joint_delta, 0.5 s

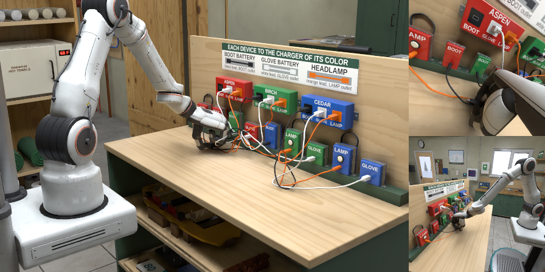R joints -27 26 114 -94 29 120, 669 223 5, 17 11 -98, 93 -35 12, 0, tips 25 51 155, 27 80 156, 9 61 93, -14 58 83, -30 58 75. Torso joints 517. Base. Camera -312 -1111 570, 55 78 -30, 81 -58 -2

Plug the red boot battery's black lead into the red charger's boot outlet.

R490462504573512420500t501510496i501491496m500503496r499502497l500501497 B500500500
